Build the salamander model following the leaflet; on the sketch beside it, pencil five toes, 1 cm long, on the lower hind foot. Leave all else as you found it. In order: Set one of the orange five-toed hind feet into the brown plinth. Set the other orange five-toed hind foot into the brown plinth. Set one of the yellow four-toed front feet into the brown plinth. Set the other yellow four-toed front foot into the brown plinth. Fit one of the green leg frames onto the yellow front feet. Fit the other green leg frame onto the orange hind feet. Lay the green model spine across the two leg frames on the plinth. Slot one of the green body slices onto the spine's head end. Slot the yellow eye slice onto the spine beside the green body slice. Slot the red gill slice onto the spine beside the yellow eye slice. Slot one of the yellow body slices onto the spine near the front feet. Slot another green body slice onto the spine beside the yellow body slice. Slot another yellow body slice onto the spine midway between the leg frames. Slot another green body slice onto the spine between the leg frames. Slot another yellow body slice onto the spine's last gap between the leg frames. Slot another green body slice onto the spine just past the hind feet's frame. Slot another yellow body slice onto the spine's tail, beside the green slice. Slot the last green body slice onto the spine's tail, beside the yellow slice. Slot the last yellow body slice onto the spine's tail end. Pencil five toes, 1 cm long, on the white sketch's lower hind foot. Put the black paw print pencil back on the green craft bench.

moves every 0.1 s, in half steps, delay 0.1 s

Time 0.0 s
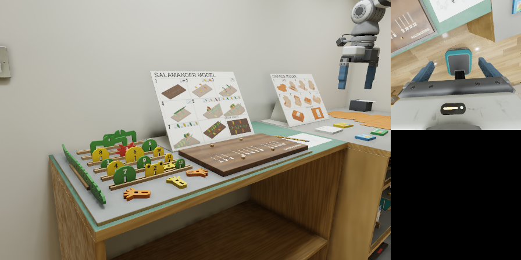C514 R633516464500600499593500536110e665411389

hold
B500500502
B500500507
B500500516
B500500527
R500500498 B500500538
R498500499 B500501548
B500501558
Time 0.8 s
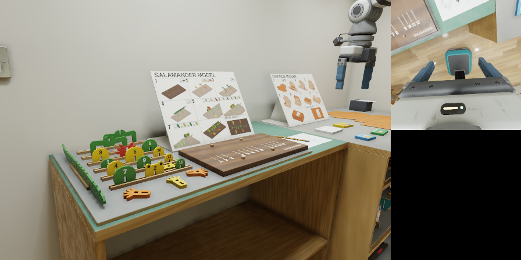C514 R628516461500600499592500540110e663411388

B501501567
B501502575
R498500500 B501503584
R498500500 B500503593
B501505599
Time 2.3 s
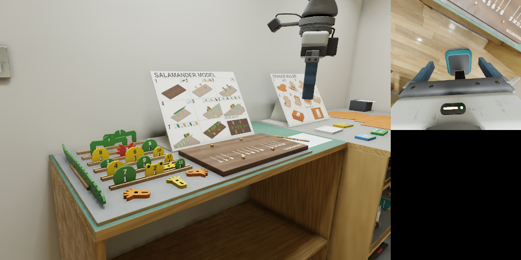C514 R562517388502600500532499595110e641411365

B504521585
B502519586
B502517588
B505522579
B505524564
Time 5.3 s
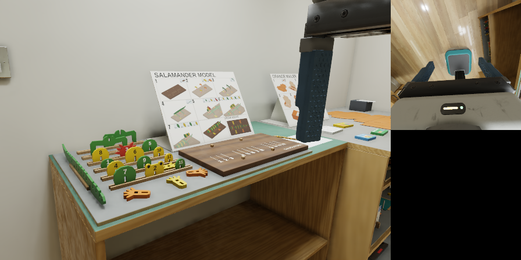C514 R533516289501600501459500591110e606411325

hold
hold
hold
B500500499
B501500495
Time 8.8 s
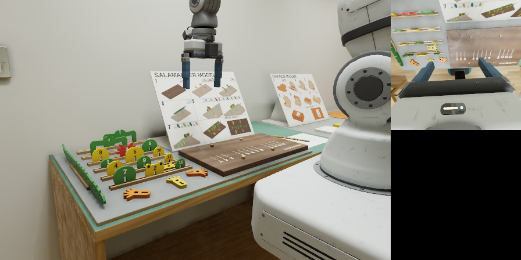C514 R508516444501600500577500563110e561411384

R500500500 B499462495
hold
hold
R500500500
hold
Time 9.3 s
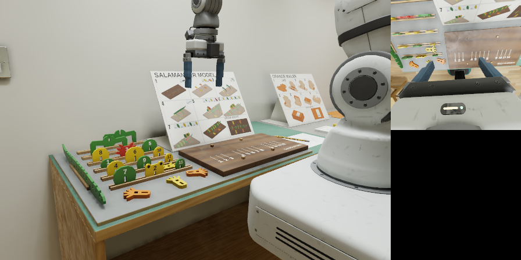C514 R508516445501600500578500562110e561411384

hold
hold
hold
R500498498 B500500500
R496486491500496500500
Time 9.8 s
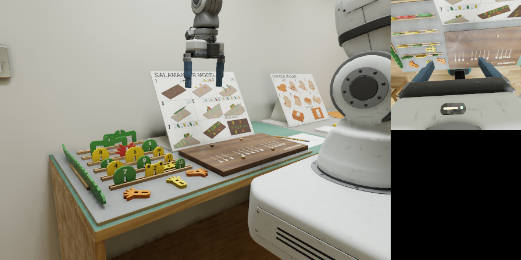C514 R508516445501600500578500563110e561411384

R489480480500492500460
R475502455500482500460
R463532433500472500460
R454552421500468500460
R453556417500466500460
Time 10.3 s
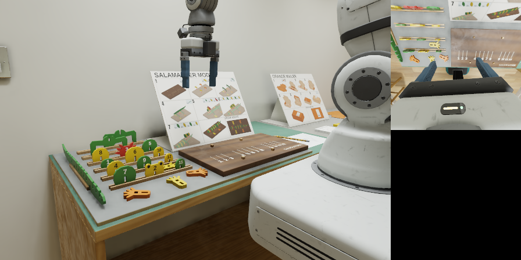C514 R502518434501600500567499574089e560410380

R455556416500466500460
R455554416499466502460
R453554417499466502466
R453556417498466500500
R453556417500466500500
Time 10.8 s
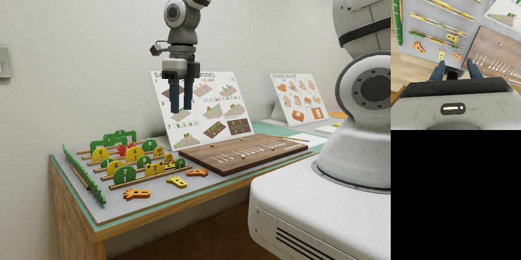C514 R491533412501600500542500591044e550412378

R451556417500464502500
R453556417499464502500
R453556417498466500500
R453558419498468500500
R457560424500470500500
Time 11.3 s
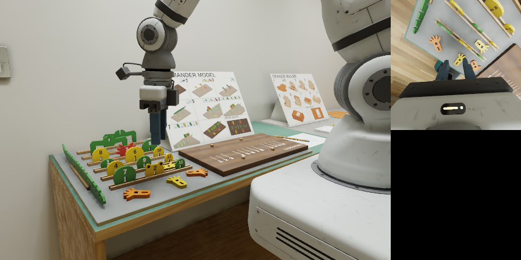C514 R479547390501600500512500599033e535418373

R468562444500476502500
R479560466499486502500
R490546486499494502500
R497532495
R500520498500498500500
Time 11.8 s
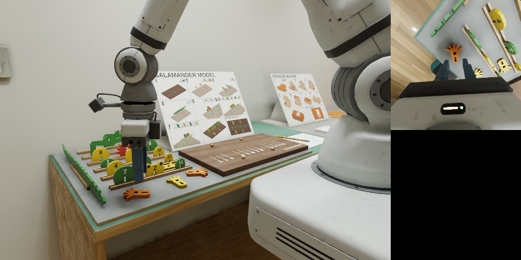C514 R473562380500600500497500600033e523425371

R500514498
R498506500
hold
hold
hold
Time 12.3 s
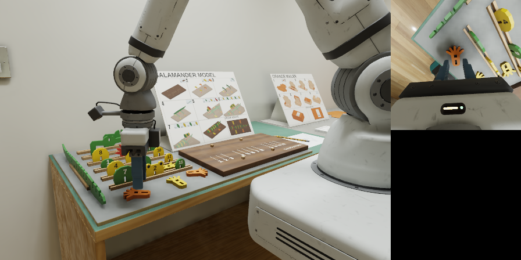C514 R473564379500600500496500600033e521426372

hold
R502514500
R502528500498502500500
R502532500
R500524500500500500500
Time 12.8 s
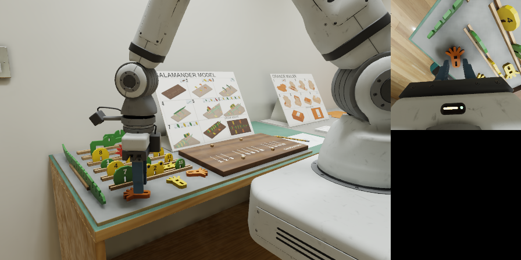C514 R473569379500600499497501600033e518428372

R502516500
R500512498
hold
hold
R502498500500500500467
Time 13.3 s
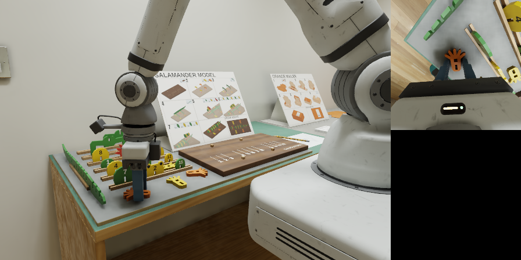C514 R473571379500600500497500600033e516430373

hold
R500500500
hold
hold
hold
R500482500
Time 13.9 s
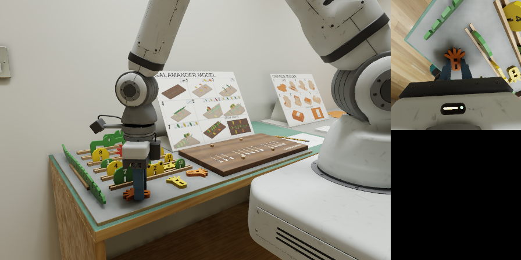C514 R473571379500600500497500600022e516430373

R500462502
R505436505500502500500
R513424513500504500500
R533440541500512500500
R554468569500520500500
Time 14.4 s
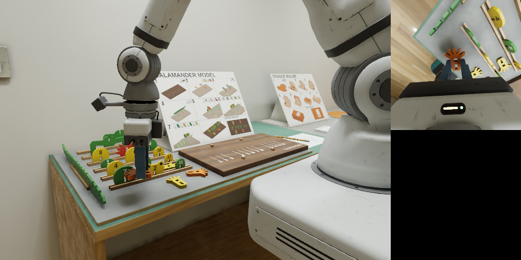C514 R476557383500600500501500600022e529421373

R566490587500524498500
R569498588500524498500
R569500588502524500500
R569500590502524500500
R569500590502524500500
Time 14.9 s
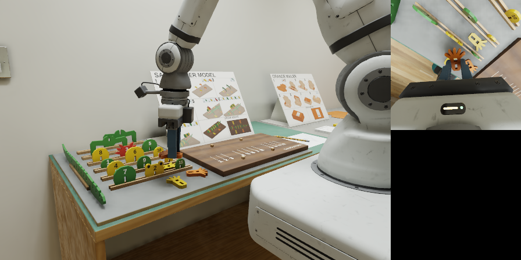C514 R493555406500600499522501597022e539418383

R569502588501524498500
R569502588501524498500
R569500590502524500500
R569500590502526500500
R569500588502526500500
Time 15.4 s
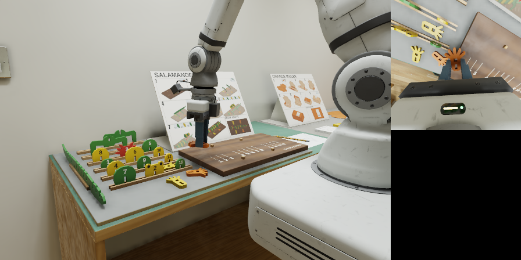C514 R511555429499600499543501590022e547418394

R569500588501524498500
R569500590501524498500
R569502590500524498500
R567502591500524500500
R567500591502524500500
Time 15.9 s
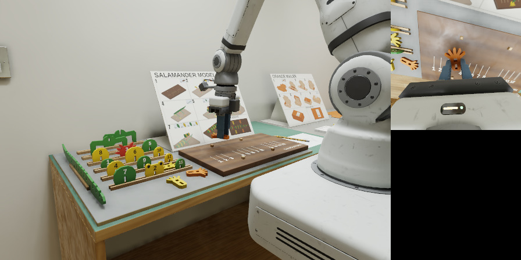C514 R528556452500600499562501579022e555421406

R569500590502524500500
R569500590501524498500
R566502587501524498500
R554514571502520500500
R539524552502516500500
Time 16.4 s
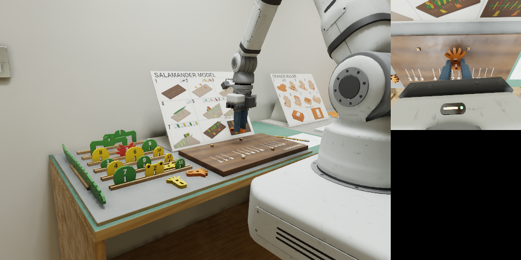C514 R544557475500600500577500564022e563426418

R524530531
R510526514500504500500
R503520503
R500514500
hold
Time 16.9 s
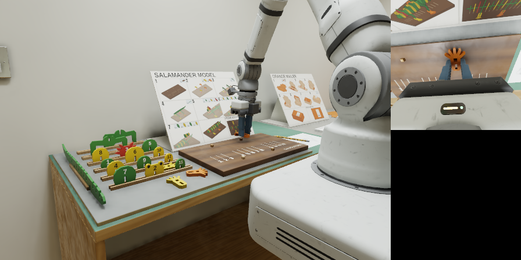C514 R548563479500600500580500561022e563430424

hold
hold
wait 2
R498506500
R496512501
R497516503
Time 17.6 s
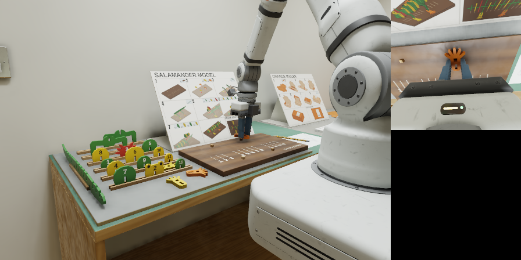C514 R547564479500600500580500561022e563431425

R499516502
R500514500
R500510500
hold
hold
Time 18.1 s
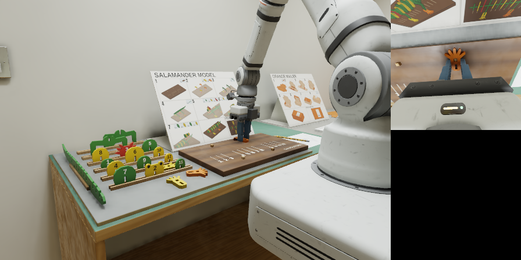C514 R547567479500600500580500561022e562432426

R500504500500498500511
hold
hold
hold
hold
hold
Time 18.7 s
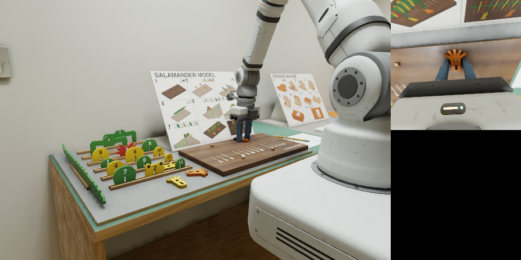C514 R547567479500600500579500561033e562433427

R500480500
R497460495
R484448475500490500500
R470452452500478500500
R457470434500468500500
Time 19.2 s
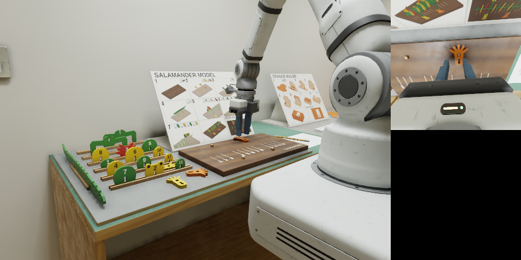C514 R544558474500600500574500567033e562427419

R451490425500464500500
R448502422500462500500
R448502422500462500500
R448500422500462500500
R448500422498462500500
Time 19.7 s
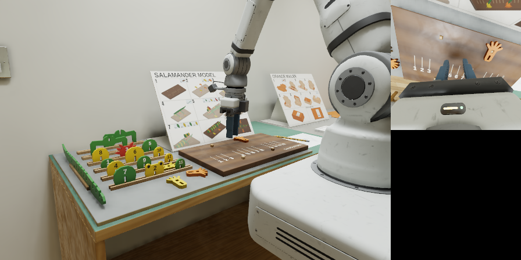C514 R531557454500600501548499588033e556421408

R448502422498462500500
R448502422500462500500
R450502422500462500500
R448500422498462500500
R448500422498462500500
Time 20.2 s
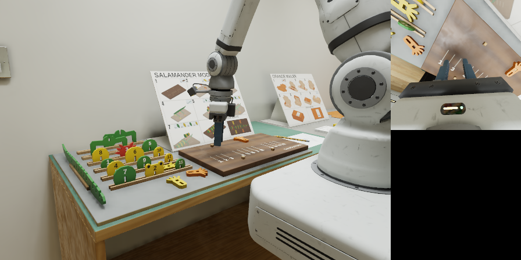C514 R518558434500600500515500599033e549419398

R448500422500462500500
R448502422500462500500
R451502425499464502500
R458510436499470502500
R467518450498476500500
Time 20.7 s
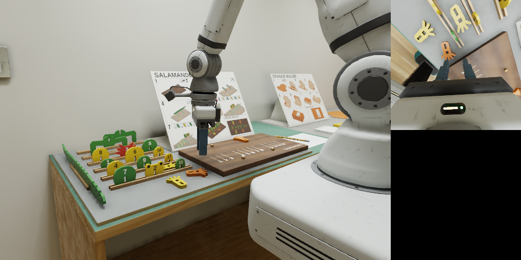C514 R505559414500600501483499598033e542418388

R480524470498486500500
R491524488498494500500
R497520497
R498514500
R500506500
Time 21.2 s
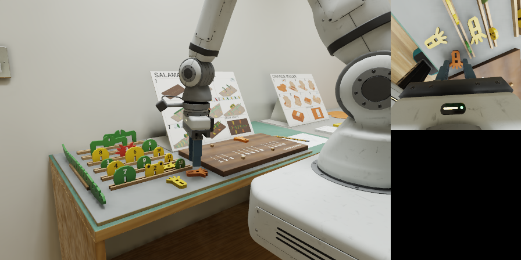C514 R502564410500600500476500597033e536421389

hold
hold
hold
hold
R500514500
R498528500
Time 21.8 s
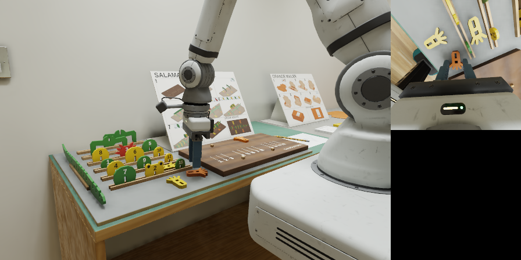C514 R503564410500600500476500597033e536421390

R498532500
R498524500
R500516500
R500510500
R500506500
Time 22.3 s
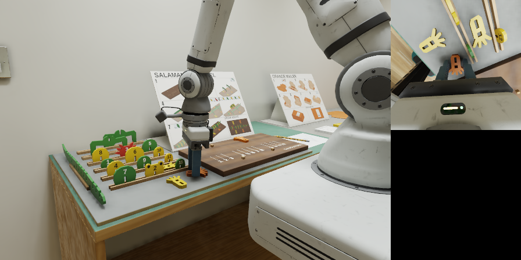C514 R502571410500600500476500597033e531425393

hold
hold
R500500500502498500467
hold
R500500500500500500500
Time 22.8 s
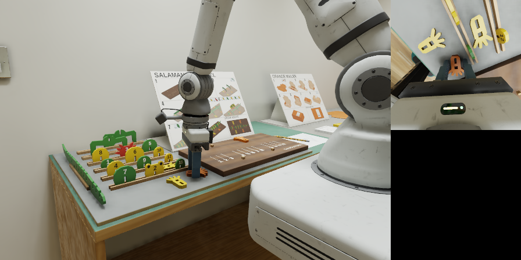C514 R502571410500600500475500597028e530425393

hold
hold
hold
R502480500
R502460500
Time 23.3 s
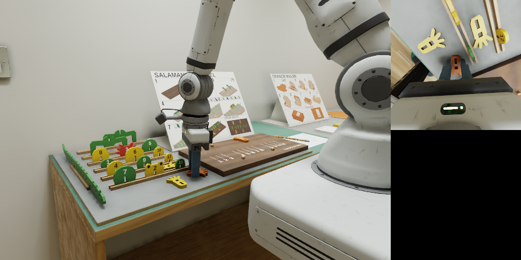C514 R502571410500600500476500597022e532424392

R512436505500504500500
R522428515500512500500
R545448532500524500500
R564480544500534500500
R574498552500538500500
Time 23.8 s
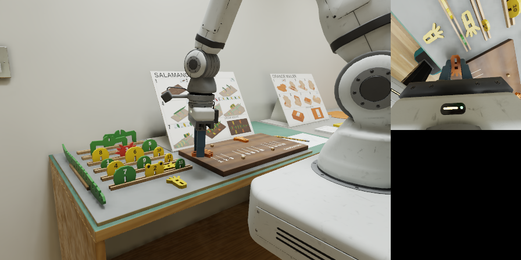C514 R509557415500600500487500599022e546416389

R577502553500540498500
R576500551501540498500
R576500551501540498500
R577500553500540500500
R577500553500540500500
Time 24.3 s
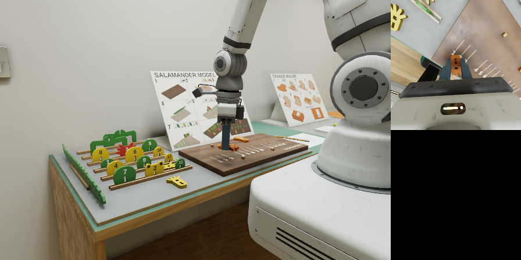C514 R528557429500600500523500597022e556416395

R577500553501540498500
R576500551501540498500
R576502551500540500500
R577502553500540500500
R577500553501538498500
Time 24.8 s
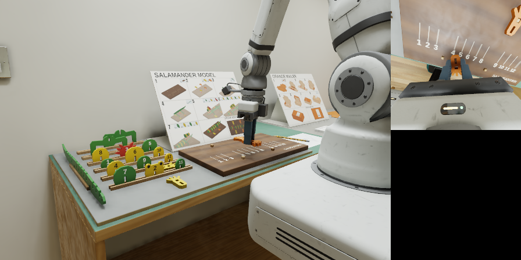C514 R548557442499600499556501583022e566416402

R574500552501538498500
R567506546500534498500
R555512538500528500500
R533520525502518500500
R515524511
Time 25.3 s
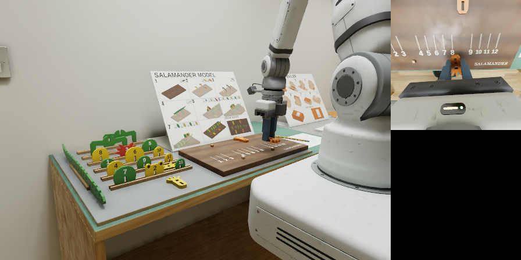C514 R564559454499600500578501563022e573419410

R505520503500502498500
R502514501
hold
R500502500
hold
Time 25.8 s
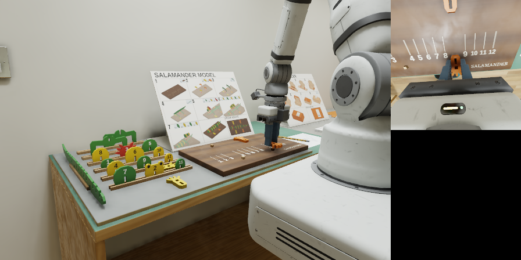C514 R566563455500600500579500561022e572421413

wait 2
R500506500
R499512502
R499516502
R500514500
R500512500
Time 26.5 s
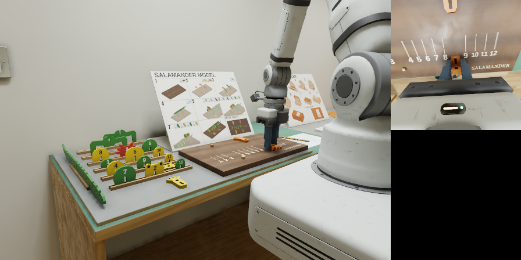C514 R565566455500600500579500561022e572423415

R500510500
R500506500
R500502500
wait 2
R500502500500500500511
hold
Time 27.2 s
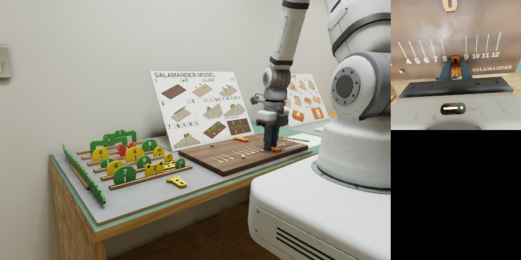C514 R565567455500600500579500561022e572423417

hold
hold
hold
hold
R500482500
R495462497
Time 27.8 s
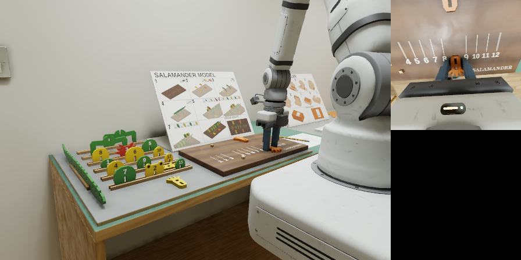C514 R565567455500600500579500561033e572423416

R476450479
R456454461
R433472444
R423492436
R418502432
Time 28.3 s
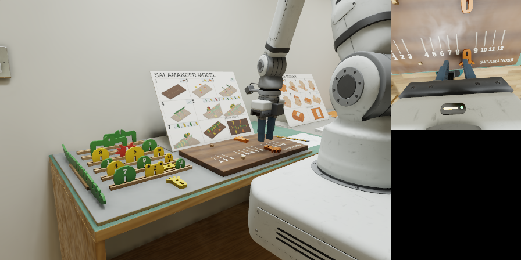C514 R555557446501600500579499561033e567416403

R415504430
R415504430
R417506430
R417506430
R415504430
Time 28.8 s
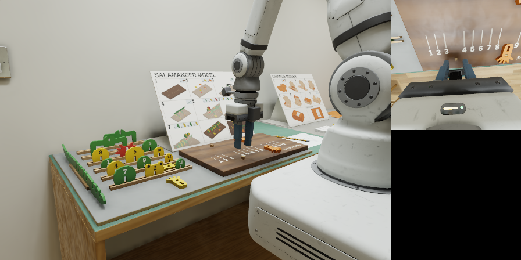C514 R534558428501600500579499561033e555415394

R415504430
R416504432
R416504432499500502500
R415504430
R415504430
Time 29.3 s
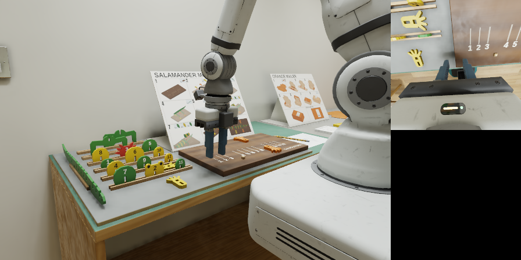C514 R512559410501600501579499561033e544417386

R418504433
R431506443499502502500
R446508455
R466514471
R482520486
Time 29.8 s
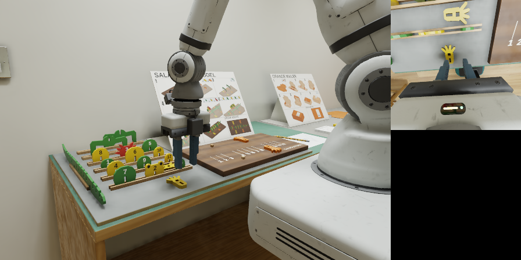C514 R495561395500600501580499561033e534419379

R493518496
R498512499
hold
hold
R500500500
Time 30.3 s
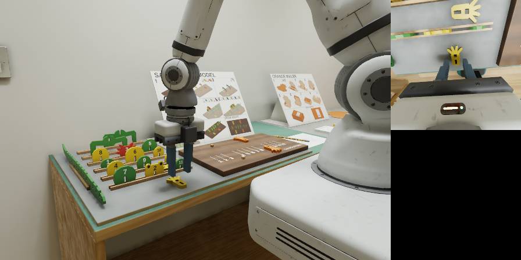C514 R494564394500600500580500561033e532421380

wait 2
R500514500
R500528500500498498500
R498532500
R498524500
R502516500
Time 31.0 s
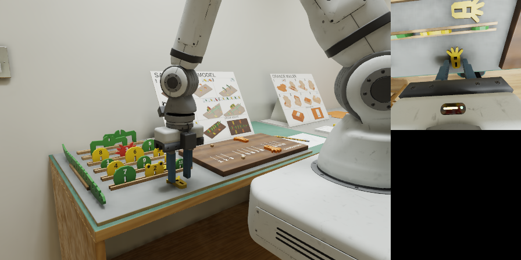C514 R494569394501600500579499561033e526425382

R500512500
hold
hold
hold
R502498500500500502467
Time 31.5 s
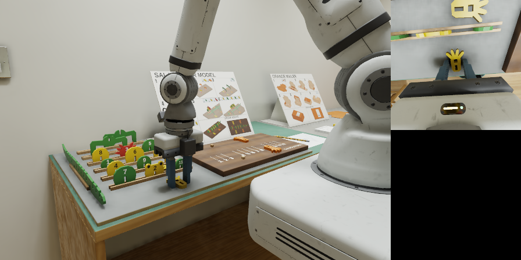C514 R494571394501600500579499561033e525426383

hold
R500500500500500500500
hold
hold
hold
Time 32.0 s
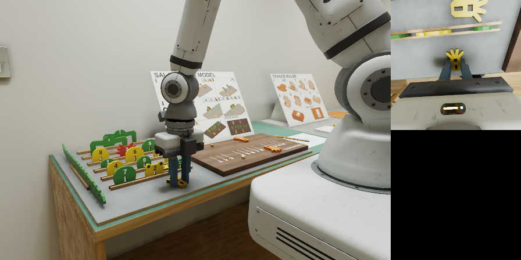C514 R494571394500600500579500561022e525425383

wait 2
R500484500
R500464502
R506440509
R511428522
R523446554
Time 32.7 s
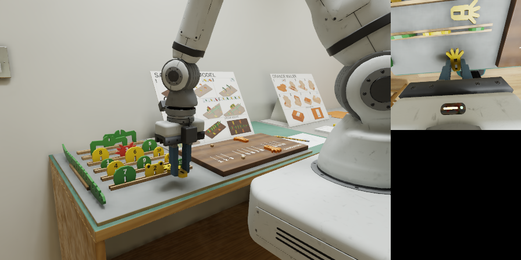C514 R495560396500600500579500561022e535419380

R535476584
R539496602
R542500605
R543500603
R544502605
